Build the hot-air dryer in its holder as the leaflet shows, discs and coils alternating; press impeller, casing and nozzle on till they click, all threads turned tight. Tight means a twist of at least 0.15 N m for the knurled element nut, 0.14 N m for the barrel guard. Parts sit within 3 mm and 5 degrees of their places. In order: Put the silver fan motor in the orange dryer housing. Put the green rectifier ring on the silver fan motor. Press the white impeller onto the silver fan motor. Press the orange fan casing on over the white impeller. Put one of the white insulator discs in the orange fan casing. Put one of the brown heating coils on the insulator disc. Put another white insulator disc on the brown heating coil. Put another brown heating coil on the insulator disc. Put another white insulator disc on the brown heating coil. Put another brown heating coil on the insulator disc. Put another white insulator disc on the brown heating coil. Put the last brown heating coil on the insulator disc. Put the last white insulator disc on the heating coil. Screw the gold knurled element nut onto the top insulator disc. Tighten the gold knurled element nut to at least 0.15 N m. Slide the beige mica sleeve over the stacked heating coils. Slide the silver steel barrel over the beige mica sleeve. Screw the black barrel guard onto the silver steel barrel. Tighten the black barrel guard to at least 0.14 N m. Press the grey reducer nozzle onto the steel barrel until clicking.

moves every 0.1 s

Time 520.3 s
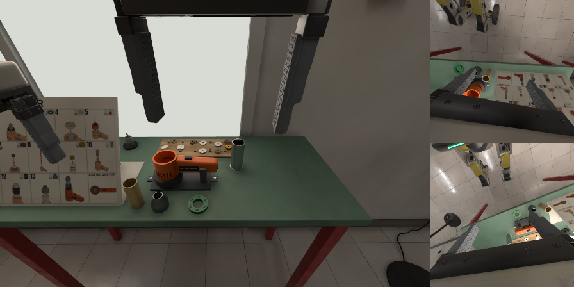C534 R500518289500600500402500518110e568476267 L427540305500600500402500517110e382495249 E510534

hold
R500498500 L500498500
R500492500e500492500 L500492500e500492500
R500485500e500484500 L500485500e500484500
R500479500e500479500 L500479500e500479500
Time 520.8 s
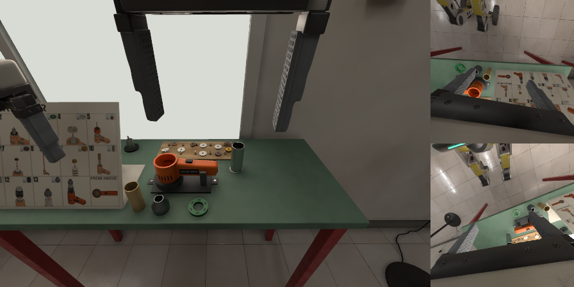C534 R500518289500600500402500518110e568477267 L427540305500600500402500517110e382496249 E510534

R500475500e499478499 L500475500e501477500
R500475500e499478499 L500475500e501477500
R500477499e500479500 L500477500e501478500
R500479500e500480500 L500479500e500479500
R500481500e500480500 L500481500e500480500
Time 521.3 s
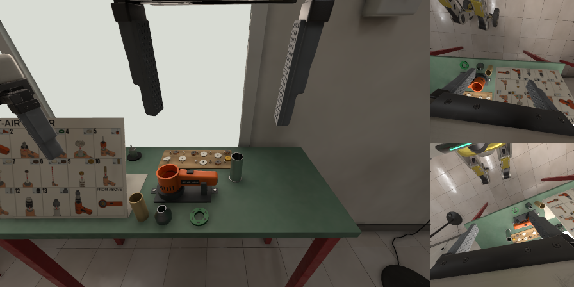C534 R500517289500600500402500518110e568477267 L427538305500600500402500517110e382495249 E510534

R500481500e500480500 L500481500e500480500
R500480500e500480500 L500480500e500480500
R500480500e500480500 L500480500e500481500
R500481500e500481501 L500481500e500481500
R500484500e501481501 L500484500e499482501
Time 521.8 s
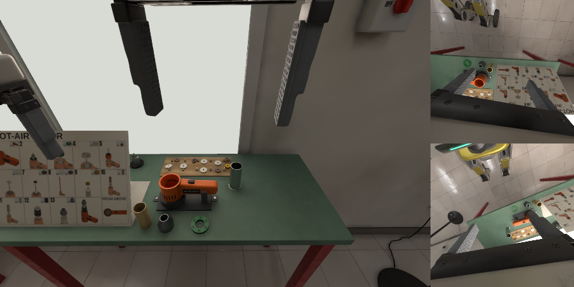C534 R500517288500600500402500518110e568477267 L427539305500600500402500517110e382495249 E510534

R500491500e501484501 L500490500e498487501
L500497500
hold
hold
hold
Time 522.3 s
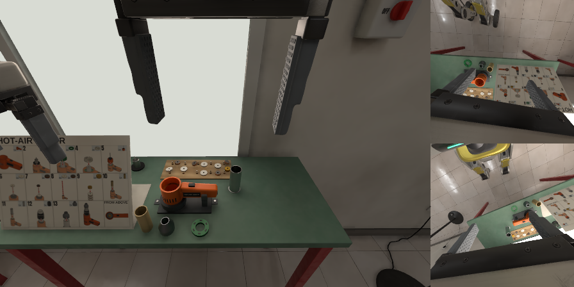C534 R500519289500600500402500518110e568476267 L427540305500600500402500517110e382495249 E510534

R500499500
hold
L500500502501500500500
L501500505502501499500
L501501508504501498500e500500499
L501501511506502498500e500500498
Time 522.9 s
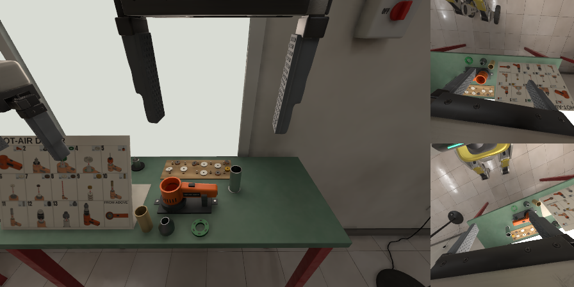C534 R500519289500600500402500518110e568476267 L427541308502600505402501519110e382495249 E510534

L502500515508503498500e499501498
L502500519510503497500e498503498
L502500522512503497500e498503497
L503498525514504497500e498503497
L503496528516506497500e497504497
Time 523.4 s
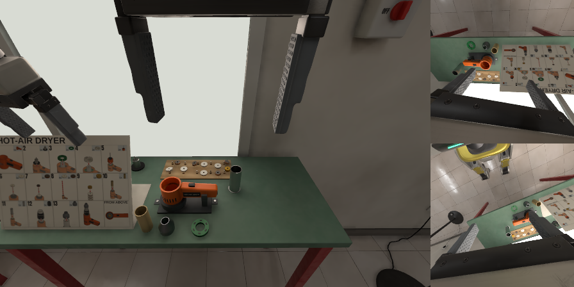C534 R500519289500600500402500518110e568476267 L429540319509596526403502526110e381496248 E510534

L503493531518507497500e497505497
L503490532520507498500e497505496
L503487533522508499500e497505496
L503484534523510499500e497505496
L504480534525511500500e497506496
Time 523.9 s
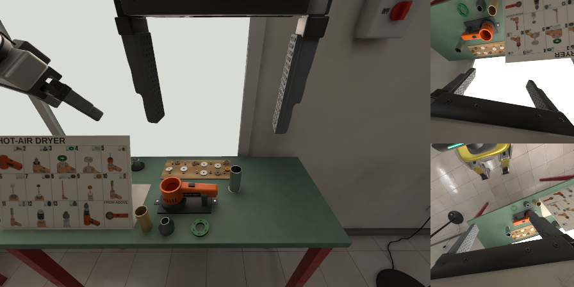C534 R500519289500600500402500518110e568476267 L431533337519579559409492540110e380499246 E510534

L505475532526511501500e496507496
L506471530528512502500e496507496
L507468527529513503500e496507495
L508464522530513504500e496508496
L509460517532514506500e496508495
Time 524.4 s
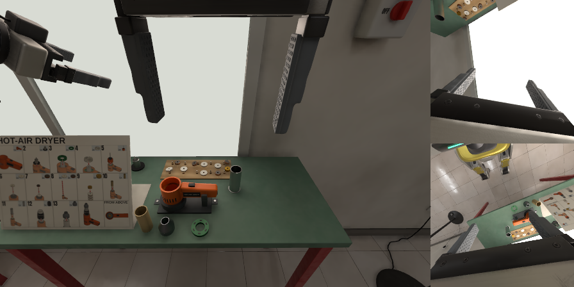C534 R500519289500600500402500518110e568476267 L434516352533540585421462549110e378502244 E510534

L509458511534514507500e495510495
L506454506536513508500e494514496
L502450500539512509500e492521498
L498451495541511510500
L498457489540510511500
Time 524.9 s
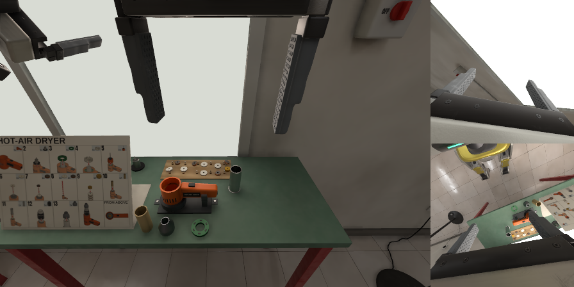C534 R500519289500600500402500518110e568476267 L436491352552484584441422522110e374511243 E510534

L501466485538510512500e493531510
L509475481536510514500e494531513
L517486478535511516500e497527518
L524495476534512518500e499523521
L530505474533513520500e500520523
